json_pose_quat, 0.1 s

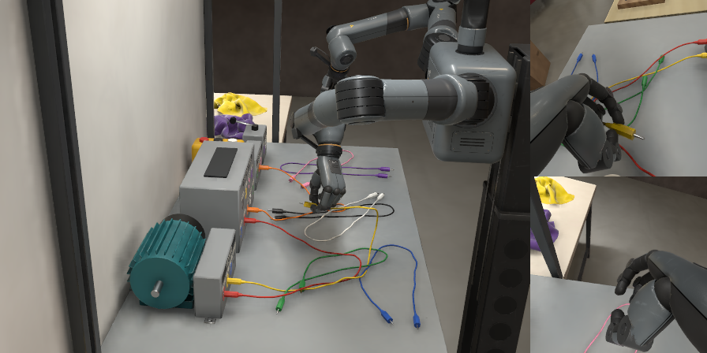R 411 -472 204, 37 5 -93, -29 -94 -17, 10, tips 17 28 108, 26 64 109, 6 44 75, -13 40 67. L 414 183 123, 37 4 -93, 52 -84 17, 0, tips 9 -37 106, 24 -53 108, 6 -45 63, -14 -43 56. Base. Camera 388 1640 847, 9 -91 -40, -99 -11 1
{"right": {"position": [0.411, -0.472, 0.204], "rotation": [0.057, -0.969, 0.158, -0.179], "gripper": 0.010, "thumb": [0.017, 0.028, 0.108], "index": [0.026, 0.064, 0.109], "middle": [0.006, 0.044, 0.075], "ring": [-0.013, 0.040, 0.067]}, "left": {"position": [0.414, 0.183, 0.123], "rotation": [0.035, 0.940, 0.283, 0.186], "gripper": 0.000, "thumb": [0.009, -0.037, 0.106], "index": [0.024, -0.053, 0.108], "middle": [0.006, -0.045, 0.063], "ring": [-0.014, -0.043, 0.056]}, "base": [0.000, 0.000, 0.000]}

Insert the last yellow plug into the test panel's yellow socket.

{"right": {"position": [0.410, -0.472, 0.203], "ring": [-0.013, 0.041, 0.066]}, "left": {"position": [0.438, 0.128, 0.121], "rotation": [0.052, 0.947, 0.261, 0.181], "thumb": [0.021, -0.058, 0.094], "index": [0.023, -0.033, 0.092], "ring": [-0.013, -0.043, 0.056]}}
